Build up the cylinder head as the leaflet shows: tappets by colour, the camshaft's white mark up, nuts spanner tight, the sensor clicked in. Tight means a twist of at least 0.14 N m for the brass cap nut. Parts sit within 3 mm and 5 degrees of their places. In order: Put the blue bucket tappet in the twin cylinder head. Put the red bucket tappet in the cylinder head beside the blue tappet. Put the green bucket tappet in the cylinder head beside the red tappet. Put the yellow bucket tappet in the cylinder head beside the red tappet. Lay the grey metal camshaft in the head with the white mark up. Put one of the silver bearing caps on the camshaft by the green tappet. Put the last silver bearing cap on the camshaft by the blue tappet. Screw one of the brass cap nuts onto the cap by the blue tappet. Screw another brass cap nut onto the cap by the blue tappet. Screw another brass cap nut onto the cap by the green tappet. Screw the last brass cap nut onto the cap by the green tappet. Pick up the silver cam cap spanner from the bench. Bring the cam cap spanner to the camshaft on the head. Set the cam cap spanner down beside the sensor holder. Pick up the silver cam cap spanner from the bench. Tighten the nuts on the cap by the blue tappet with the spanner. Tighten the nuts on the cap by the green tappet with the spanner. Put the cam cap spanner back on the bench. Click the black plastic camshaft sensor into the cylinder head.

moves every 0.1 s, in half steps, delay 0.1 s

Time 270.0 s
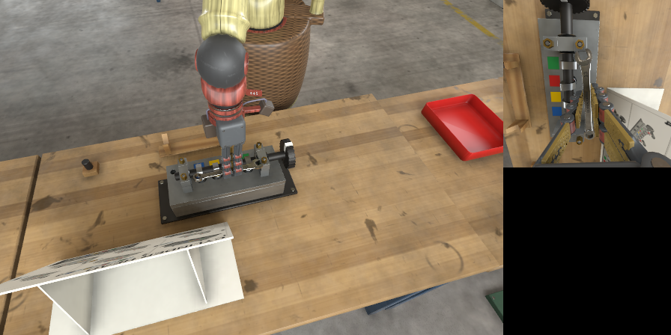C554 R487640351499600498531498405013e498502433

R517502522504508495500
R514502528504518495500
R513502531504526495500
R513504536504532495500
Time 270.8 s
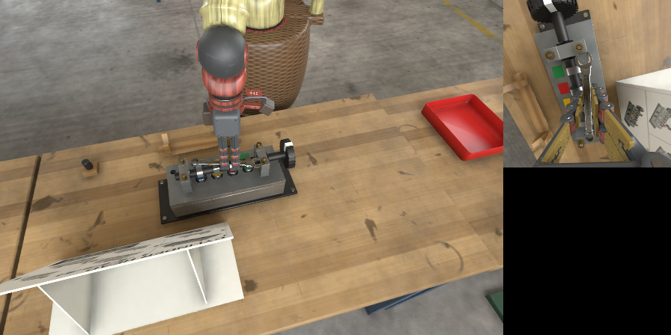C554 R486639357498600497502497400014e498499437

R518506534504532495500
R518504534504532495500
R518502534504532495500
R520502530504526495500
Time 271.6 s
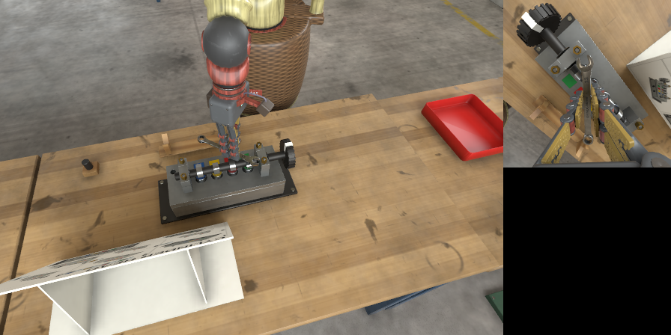C554 R487640365498600498460497409014e499497441

hold
R517504511504498495500
R518504514504504495500
R520504519503510497500
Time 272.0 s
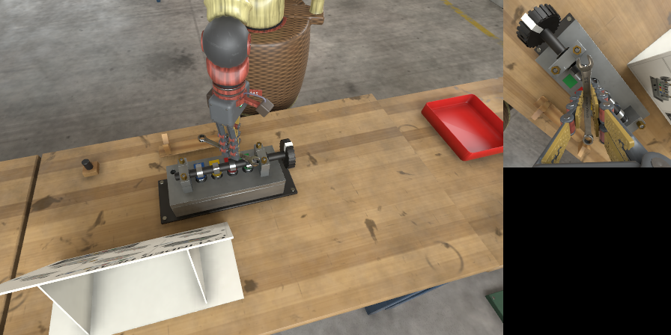C554 R487640365498600498458498409014e499497441

R521502522503514497500
R522502520504512495500
R521502517502506494500
R519502512502500494500
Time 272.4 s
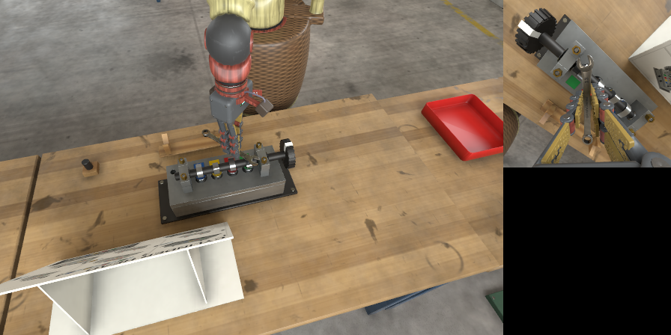C554 R488640367498600498447498415014e499496442

hold
R518502508504494495500
hold
hold
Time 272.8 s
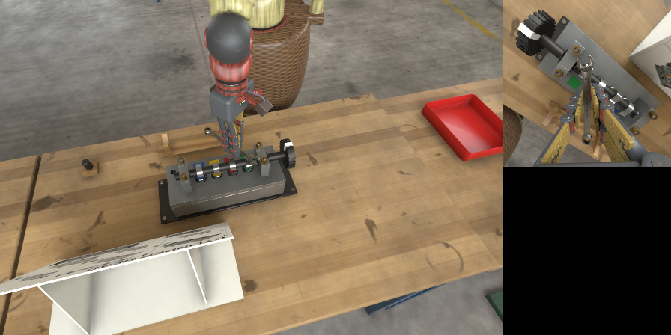C554 R488640368498600498444498417014e500496443

R513502505504486495500
R507502503504482495500
R500504504503482497500
R491502507502484496500
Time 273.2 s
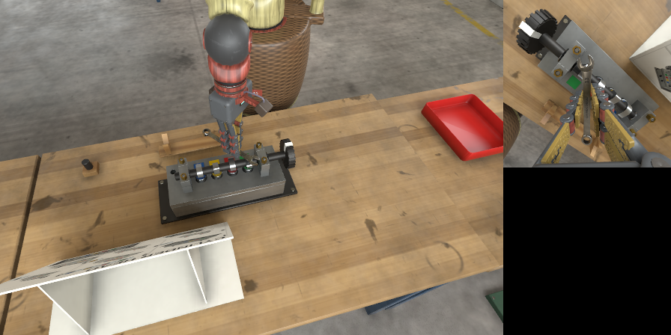C554 R488640367499600499448499414014e499496442

R484500498503470499500
R479498478503452499500
R483498447502426501500
R491498427500406500500
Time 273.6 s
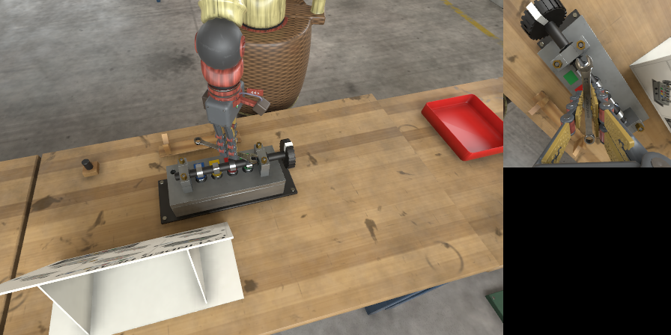C554 R485640365500600500471500404013e497497440

R507496421499398502500
R519496430497404501500
R523494451497424501500
R522494474498448499500
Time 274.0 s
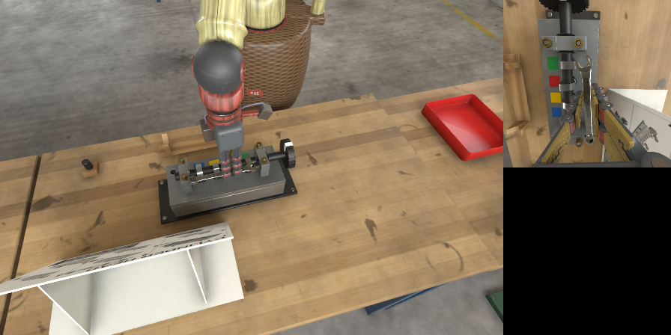C554 R487641349500600500537500407013e497504431

R516496498498474499500
R513496510
R511494515
R512496518
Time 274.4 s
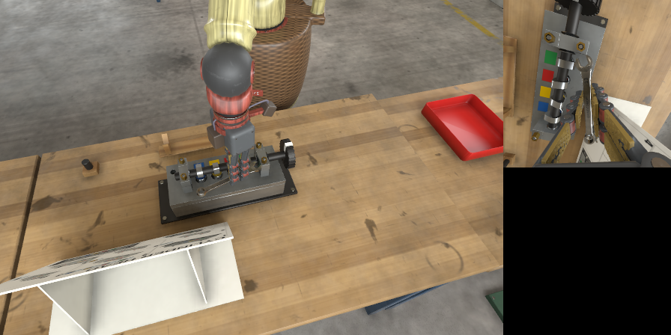C554 R490640347499600498552499415013e499504430

R514498519
R514500519
R510500522506506496500
R509502525506514496500
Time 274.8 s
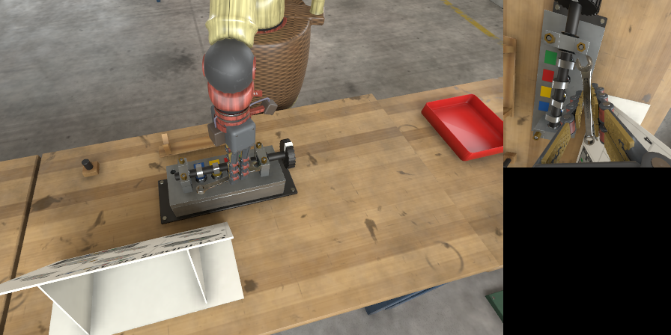C554 R490640348499600497552498414013e499503431

R505504530506526496500
R503504534506532496500
R503504534506530496500
R507504529505520498500
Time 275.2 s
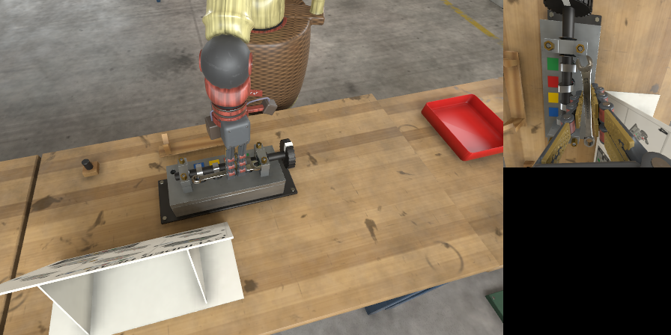C554 R488640351499600498534498406013e499502433

R509504521503510497500
hold
hold
hold
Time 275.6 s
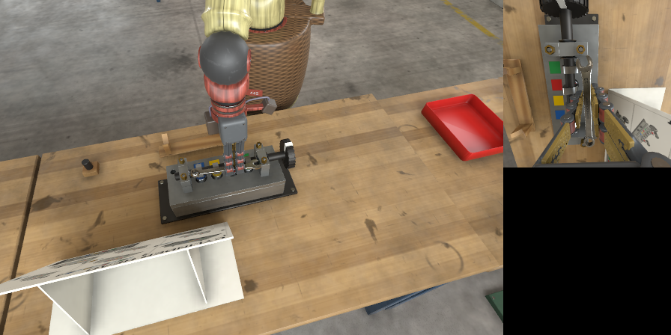C554 R488640353499600498527498404013e499501434

R511504515505506498500
R509504521503514497500
R508504527503522497500
R507504531503528497500
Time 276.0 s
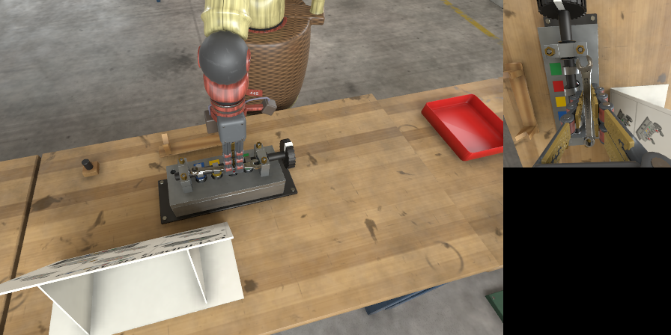C554 R488640354499600498521498402013e498501434

R507504529505526498500
R509504525505518498500
R510504517503508497500
R510504513503502497500
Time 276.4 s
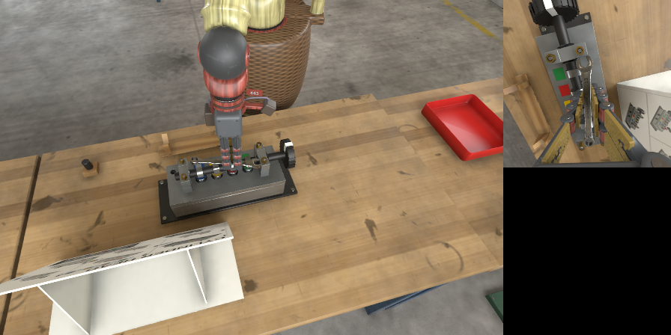C554 R487640357499600498504498400013e498500436

hold
hold
R509502515503504499500
R509502519503510499500
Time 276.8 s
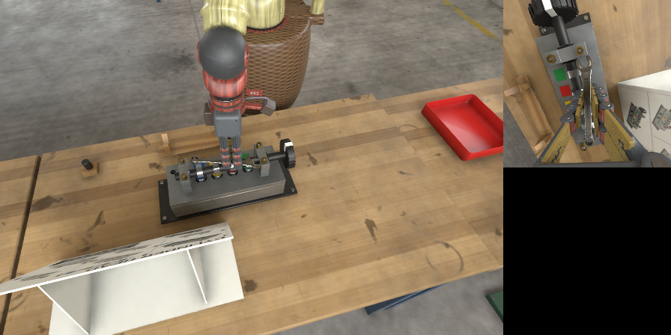C554 R487640357499600498502498400013e498500436

R509502525503520497500
R510504528503526497500
R510504532503532497500
R513502531505530498500
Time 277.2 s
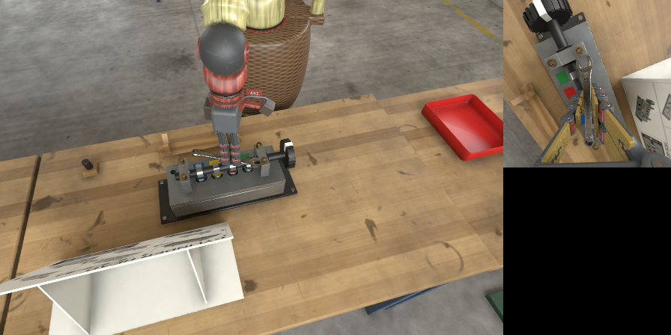C554 R487640360499600498486497401013e498499438

R514502528505524498500
R514502523505516498500
hold
hold
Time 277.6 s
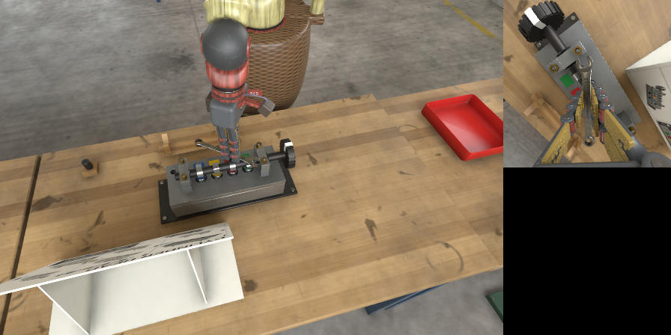C554 R487640363498600498468498405013e499497440

R512502512504496495500
hold
hold
hold
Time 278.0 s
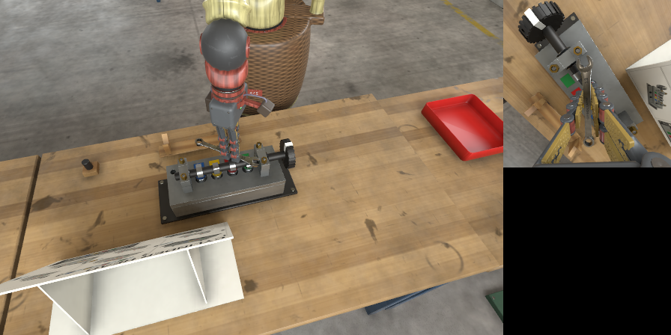C554 R487640363499600498468498405013e499497440

R512502507503490497500
R511498505503486497500
R510488506503488497500
R508474508503490497500
R497450501503484497500
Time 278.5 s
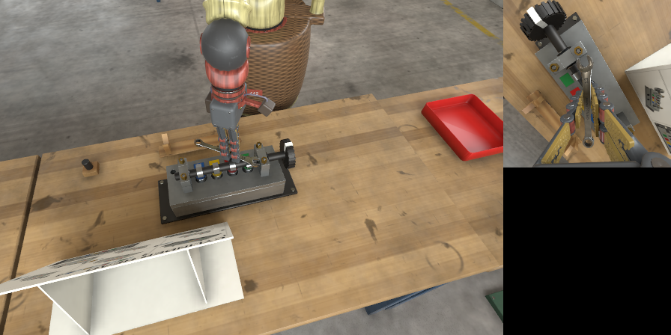C554 R487639363499600498473498404014e499497440

R479434489503476497500
R443432461500466500500
R415452445500454500500
R396470433500446500500
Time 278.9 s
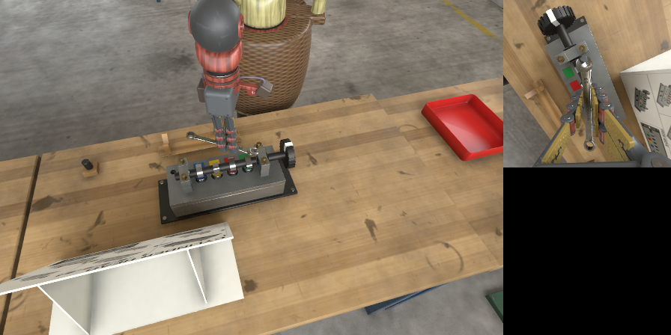C554 R484628360500600499489499401013e497494442

R393484429500442500500
R394494432499442502500
R398504433498442504500
R403516438498444504500
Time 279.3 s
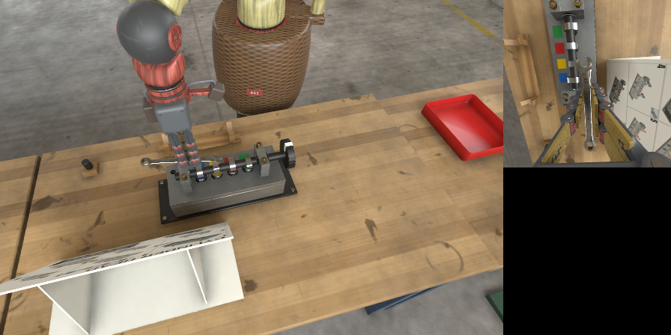C554 R463625345502600501527500404013e487502433

R412532441498448504500
R432546456497460501500
R457554473497470501500
R482548490497484503500
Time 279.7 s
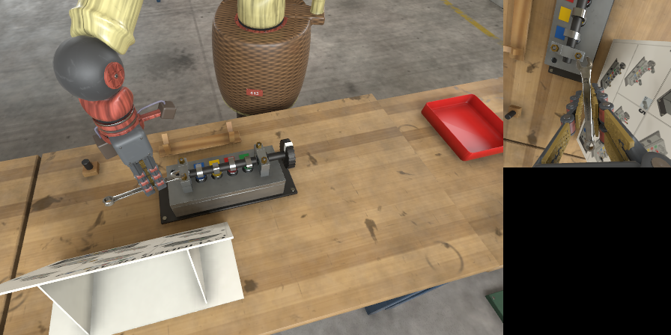C554 R445631333501600501559500419013e477514422

R498534499498492504500
R506516502
R506510502
hold
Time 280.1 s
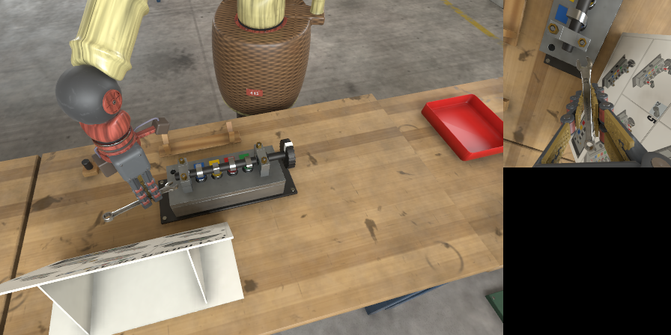C554 R442639332500600500565500424013e475519419

hold
hold
hold
hold
hold
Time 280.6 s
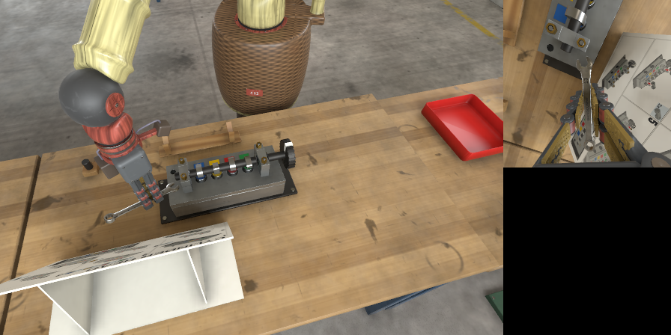C554 R442640332500600500565500424013e475520419

R504496502
R506496502
hold
hold
hold
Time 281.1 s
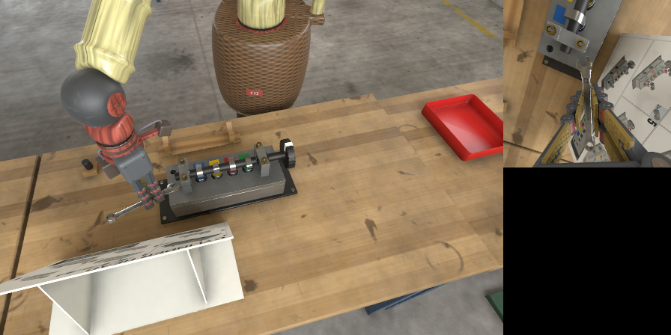C554 R443640332500600500565500424013e475520419

R499480502
R499462502
R499436502
R498424506500502500500
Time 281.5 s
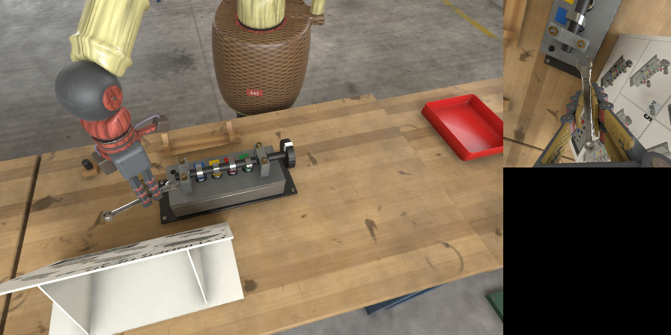C554 R443636331500600500565500424013e476518419

R478434512500504500500
R457462521500504500500
R432498528501506498500
R420524530500508500500
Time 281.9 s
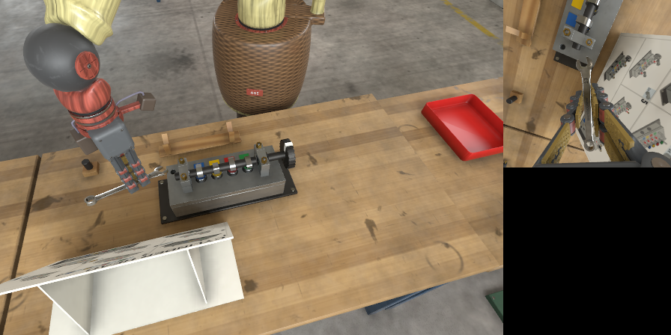C554 R437625334500600500564500423013e475513423

R420546531500510500500
R425556529499510502500
R434564529499510502500
R442570525499510502500
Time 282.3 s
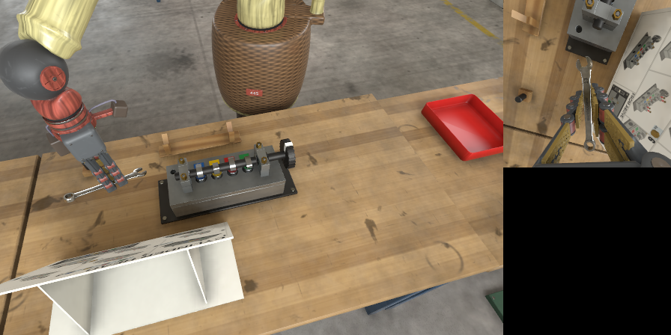C554 R421635340501600500558500419013e466518424

R452578521500510500500
R461582516499508502500
R475586513499508502500
R487582510499506502500
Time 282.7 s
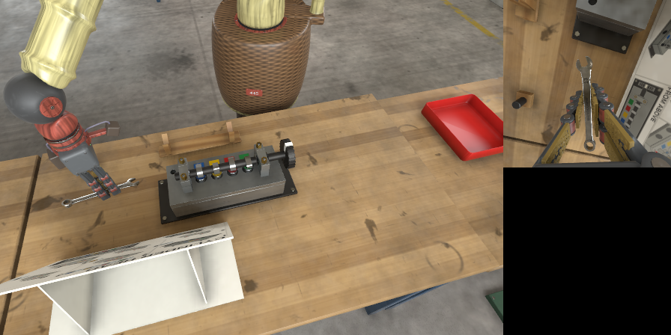C554 R411652343501600500553500415013e458528421

R498560506499504502500
R501534503
R502518501
R503518503
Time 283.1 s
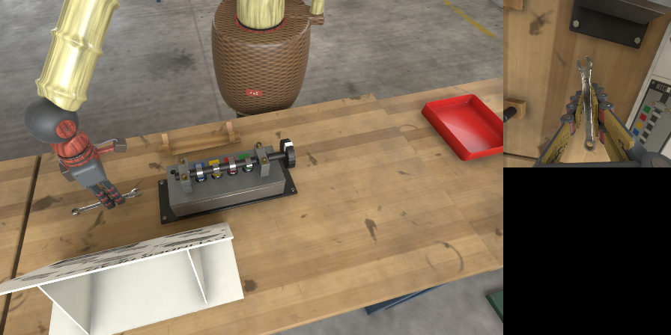C554 R409664344500600500551500414013e455536419

R504518502
R502516501
R502514501
R501512503
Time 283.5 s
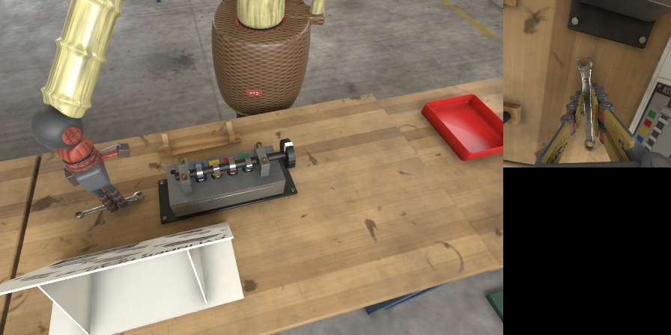C554 R410668344500600500551500414013e455538418

R504512502
R503512503
R503514503
R503512503
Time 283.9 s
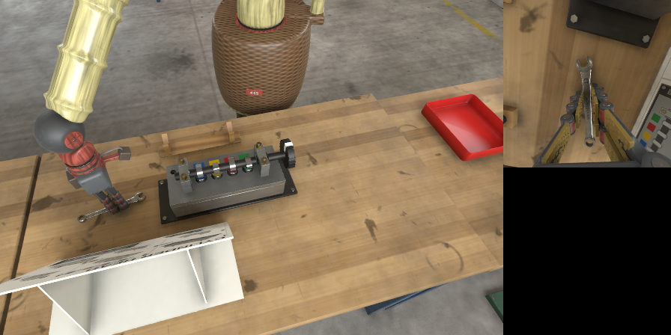C554 R409671344500600500551500414014e454540417

R503508503
R503506503
hold
hold
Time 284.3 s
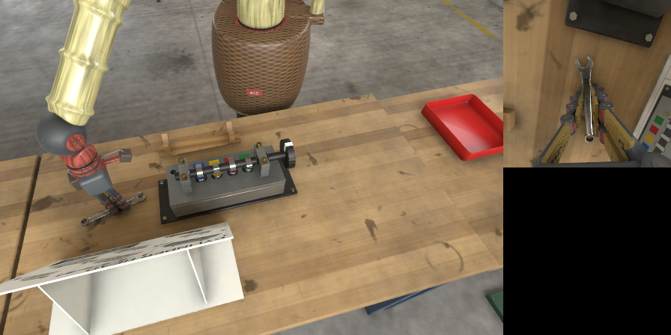C554 R409672344500600500551500414014e454541417

hold
R503500503499500502513
hold
hold
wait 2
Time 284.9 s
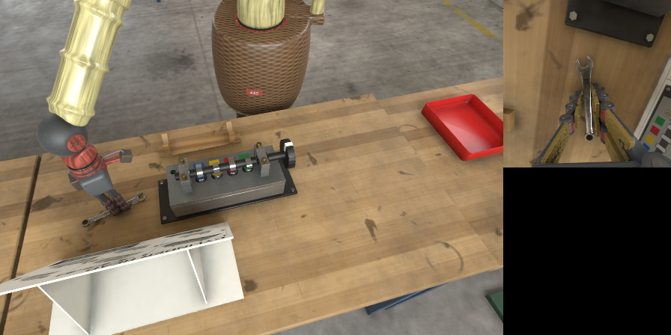C554 R409673344500600500551500414018e454542417

hold
hold
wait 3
R496498498
R489498495500500500495
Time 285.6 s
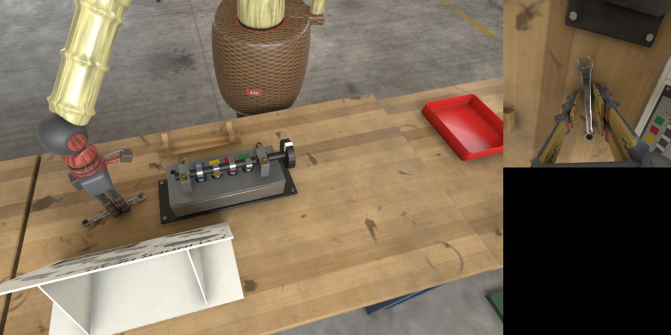C554 R409673344500600500551500414026e454541417

R487500495
R491502496
R494504498
R498502499499500502478
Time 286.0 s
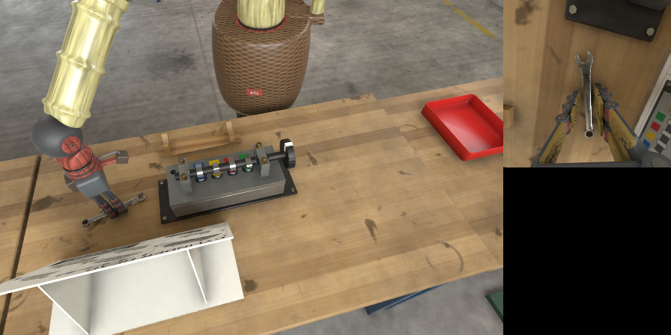C554 R407673343501600500551500414022e453543416

hold
hold
hold
hold
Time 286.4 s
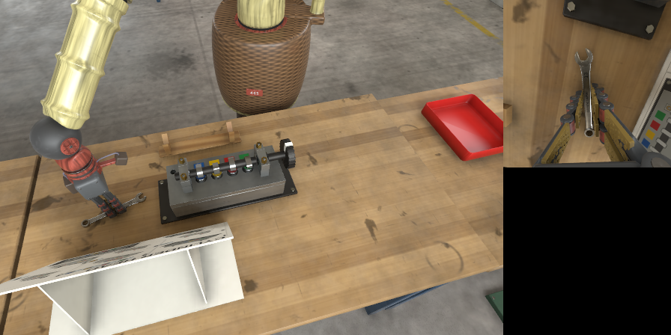C554 R407673342500600500550500414014e453544416

hold
hold
hold
R500488504
R503468503
